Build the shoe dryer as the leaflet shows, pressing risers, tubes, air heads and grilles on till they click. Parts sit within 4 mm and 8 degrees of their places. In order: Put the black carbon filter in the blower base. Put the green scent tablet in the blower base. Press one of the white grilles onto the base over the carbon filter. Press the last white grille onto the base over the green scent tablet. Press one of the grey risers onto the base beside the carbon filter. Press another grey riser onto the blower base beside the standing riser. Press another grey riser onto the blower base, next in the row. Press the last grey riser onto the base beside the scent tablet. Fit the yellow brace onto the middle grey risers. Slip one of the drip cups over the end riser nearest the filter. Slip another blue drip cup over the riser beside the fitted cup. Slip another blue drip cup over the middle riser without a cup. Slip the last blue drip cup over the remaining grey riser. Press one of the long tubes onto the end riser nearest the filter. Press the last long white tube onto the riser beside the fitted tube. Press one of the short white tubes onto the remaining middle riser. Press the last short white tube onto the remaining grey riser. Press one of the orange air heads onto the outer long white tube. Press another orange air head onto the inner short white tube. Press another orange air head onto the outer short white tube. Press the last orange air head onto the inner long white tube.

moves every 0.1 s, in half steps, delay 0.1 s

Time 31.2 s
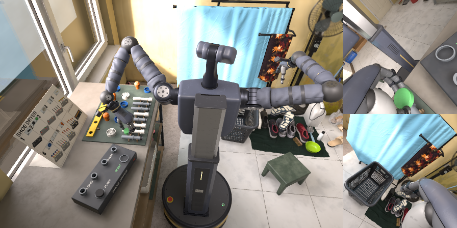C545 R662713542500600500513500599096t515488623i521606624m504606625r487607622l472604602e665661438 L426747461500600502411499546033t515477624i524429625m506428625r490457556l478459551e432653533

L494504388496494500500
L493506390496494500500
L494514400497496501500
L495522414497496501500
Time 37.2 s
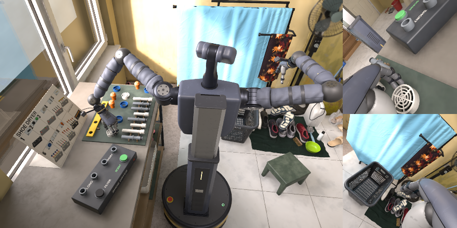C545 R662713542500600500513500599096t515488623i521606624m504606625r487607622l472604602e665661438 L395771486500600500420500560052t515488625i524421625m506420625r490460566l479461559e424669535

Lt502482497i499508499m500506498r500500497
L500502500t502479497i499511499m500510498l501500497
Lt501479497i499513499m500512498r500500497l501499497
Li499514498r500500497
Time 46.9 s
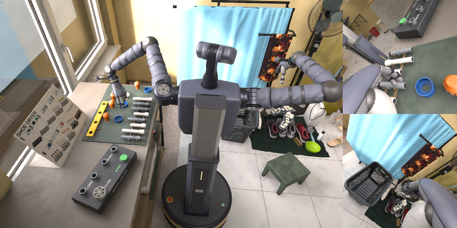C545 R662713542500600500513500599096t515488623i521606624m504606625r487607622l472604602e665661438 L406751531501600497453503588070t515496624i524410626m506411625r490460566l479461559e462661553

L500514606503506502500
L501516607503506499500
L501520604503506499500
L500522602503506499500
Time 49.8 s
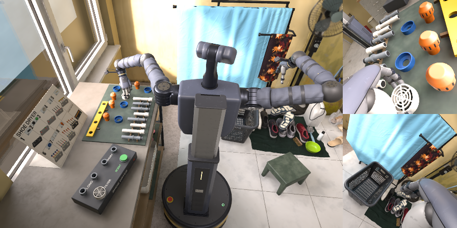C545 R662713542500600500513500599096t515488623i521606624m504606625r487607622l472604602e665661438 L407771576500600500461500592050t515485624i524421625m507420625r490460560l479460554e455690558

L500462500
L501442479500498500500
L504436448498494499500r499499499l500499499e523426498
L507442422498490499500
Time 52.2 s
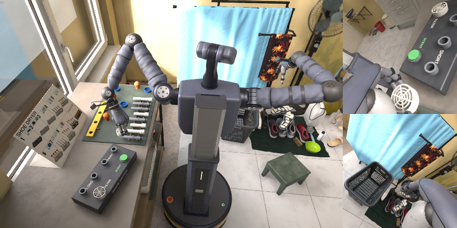C545 R662714542500600500513500599096t515488623i521606624m504606625r487607622l472604602e665661438 L419745463501600501442500581050t514485624i523421625m506420626r490457556l478459551e440648536

L517504393
L516510399498500503500
L514516410
L511522429
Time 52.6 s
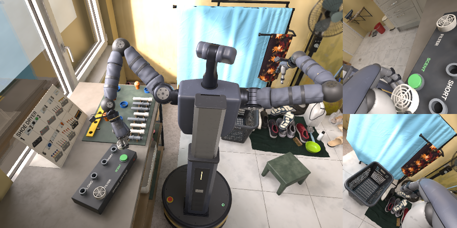C545 R662713542500600500513500599096t515488623i521606624m504606625r487607622l472604602e665661438 L423746440501600501441500581050t514485624i523421625m506420626r490457556l478459551e425648521

L506528452
L501524475
L500512493
hold
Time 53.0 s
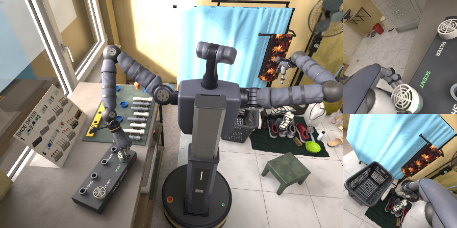C545 R662713542500600500513500599096t515488623i521606624m504606625r487607622l472604602e665661438 L425752429500600501442500581050t514485624i523421625m506420626r490457556l478459551e416651509

L500500500
hold
L498502499t502474494i499512498m500515496
L496504502t502472494i499513498
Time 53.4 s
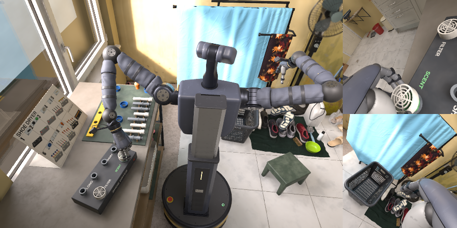C545 R662714542500600500513500599096t515488623i521606624m504606625r487607622l472604602e665661438 L425752429500600500442500581050t514485624i523421625m506420626r490457556l478459551e416651509

L498508503
L499510502t502473494
L500512500t503463490i498518497m500519495
L500512500t505452482i498524494m500526491
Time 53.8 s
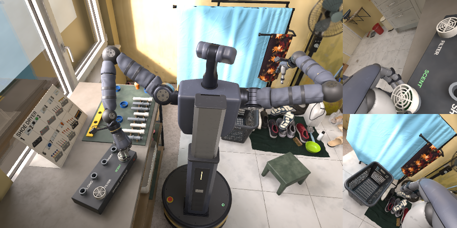C545 R662714542500600500513500599096t515488623i521606624m504606625r487607622l472604602e665661438 L425754429500600500442500581049t514485624i524421625m506420625r490457556l478459551e415652509

L500510500t505451481i498525494
L500510500t505450479i498526493m499528490
L500512500
L500512500
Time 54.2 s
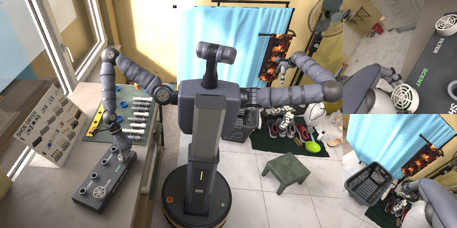C545 R662713542500600500513500599096t515488623i521606624m504606625r487607622l472604602e665661438 L425756429500600500442500581048t514484624i525422625m507420625r490457556l478459551e414653508

L500512500
L500512500
L500512500
L500516500t507450480
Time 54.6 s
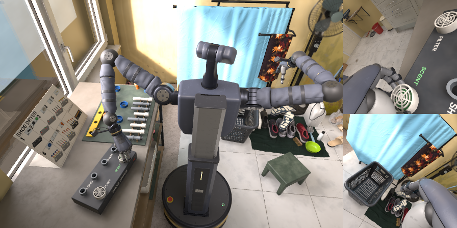C545 R662713542500600500513500599096t515488623i521606624m504606625r487607622l472604602e665661438 L424758429500600500442500581048t513484624i525422625m505421625r490457556l478459551e413654507

L500520500
L499524502
L499528502
L500530500
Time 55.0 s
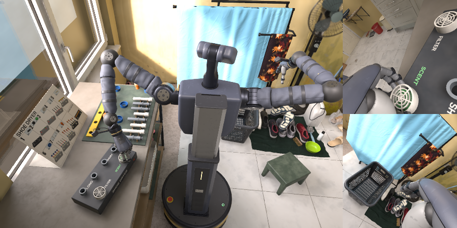C545 R663714543500600500513500599096t515488623i521606624m504606625r487607622l472604602e665661438 L425759429499600499442500581048t513485624i525423625m505422624r490457556l478459551e413655507

L497502498501500498500
L497500501
hold
hold
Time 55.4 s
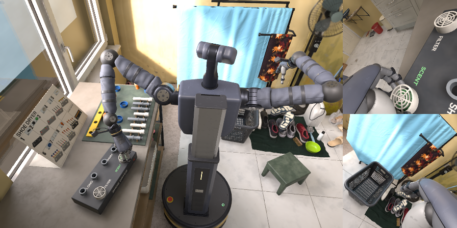C545 R662714542500600500513500599096t515488623i521606624m504606625r487607622l472604602e665661438 L424759429500600500442500581048t513485624i525423625m505422625r490457556l478459551e413655507

hold
hold
L499502502t504462489i498518497m500519495
Lt501488499i499505500m500506499
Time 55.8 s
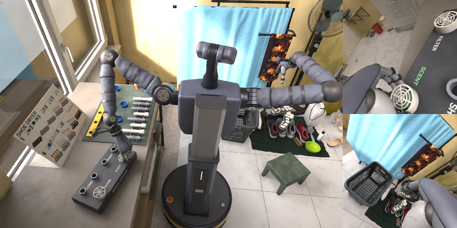C545 R662714542500600500513500599096t515488623i521606624m504606625r487607622l472604602e665661438 L425758429500600500442500581048t513485624i525423625m505422625r490457556l478459551e413655507

L500502500t500501500i500499500m500499500
Lt500502500i500498500m500498500
Lt500503500i500497500m500497500
L499496502t500504500i500496500m500496500r500500501
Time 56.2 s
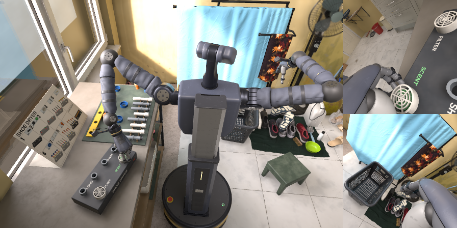C545 R662713542500600500513500599096t515488623i521606624m504606625r487607622l472604602e665661438 L425759429500600500442500581053t513488624i525420625m505419625r490457556l478459551e413655507

L499476502t501510499i499490500m500489500r500502503l500501504
L499456506500502500500t502494500i499505500m501504500r500502510l501502508
L494446529501512498500t502488500i499513500m501512500
L488448556502524497500t501488500i500513500m501512500
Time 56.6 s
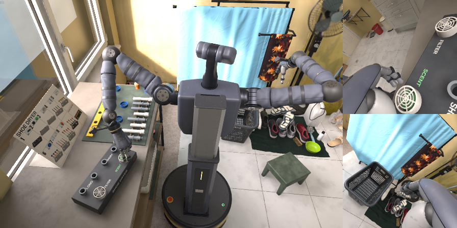C545 R662713542500600500513500599096t515488623i521606624m504606625r487607622l472604602e665661438 L424752430500600500443500582058t514490624i524418625m506416625r490460562l479460557e416652509

L485468578502530497500t501491500i500505500m500506500r500500502
L481490587500534496500t500498500i500502500m500504500
L481506594500536493500t500498500
L486516598498534492500t500501500i500501500m500501500
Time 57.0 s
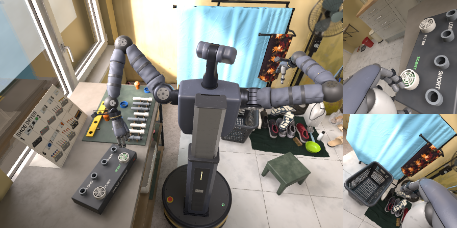C545 R662714542500600500513500599096t515488623i521606624m504606625r487607622l472604602e665661438 L421747447503600500464501593038t515480624i524428625m506427625r490460566l479461559e430645524

L492520592499534494500t501491499i499505499m500504499r500500499l500500499
L496522582499536497500t500498500i500501500m500501500r499500500l500500501
L498522567501536503500t500492499i500504500m500504499r500500499l500500499
L501524555505534508500t499503501i500498501m500499501r500500501l500500501
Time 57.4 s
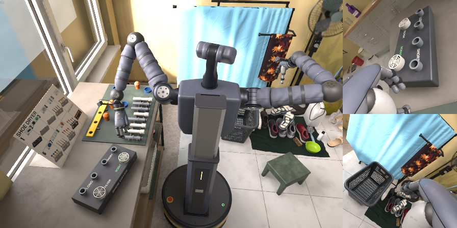C545 R662713542500600500513500599096t515488623i521606624m504606625r487607622l472604602e665661438 L419751466506600497490504599030t516475624i523431625m506430625r490460566l479461559e444647538

L501532543507530507500
L500540533506524506500t500504501
L502544520504516505500
L501540510502508504500
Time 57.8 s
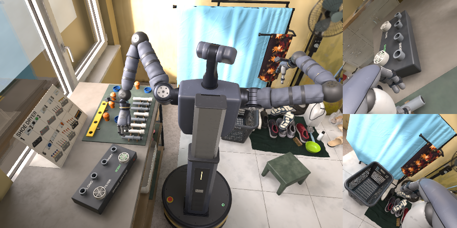C545 R662713542500600500513500599096t515488623i521606624m504606625r487607622l472604602e665661438 L419759475501600499510501599033t515478625i523429626m506429626r490460566l479461560e449648542

L501524503
hold
hold
hold
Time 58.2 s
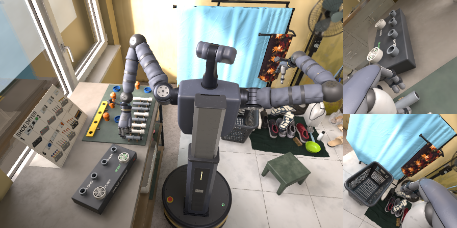C545 R662713542500600500513500599096t515488623i521606624m504606625r487607622l472604602e665661438 L419763475500600500512500599034t515478625i523429626m506429626r490460566l479461560e447652543

L499508497
L500518496499500497500
L500526496
L501530498
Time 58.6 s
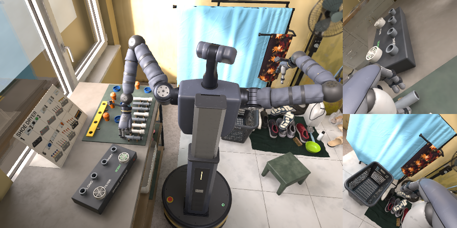C545 R662713542500600500513500599096t515488623i521606624m504606625r487607622l472604602e665661438 L420765475501600500512500599034t515478625i523429626m506429626r490460566l479461560e445653543

L500526500
L500518500t500494500i500505500m500505500
L500510500i500506500m500511500
L500504500t500494500i500506500m500506500
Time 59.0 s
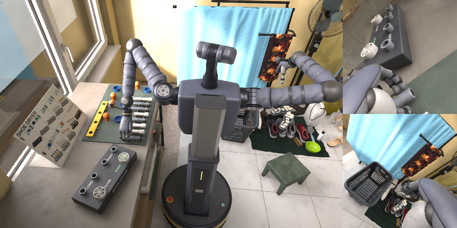C545 R662713542500600500513500599096t515488623i521606624m504606625r487607622l472604602e665661438 L420770475501600500512500599029t515475625i523431626m506431626r490460566l479461560e441658543

Lt500495500i500506500m500506500
Lt500495500i500505500m500501500
Lt500496499i500503499m500503499r500500499
Lt501487495i499506497m500507496r500500497l500500498
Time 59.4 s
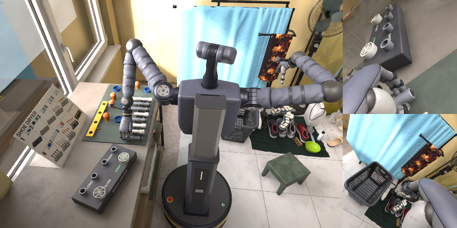C545 R662713542500600500513500599096t515488623i521606624m504606625r487607622l472604602e665661438 L420771475501600500512500599019t515471625i524437626m506437626r490460566l479461560e441659543

Lt502479492i499510496m500511495l501500497
Lt502478492m499511495r500500497
Lt502477492i498511497m499512495r500500497l501499497
Lr500500497
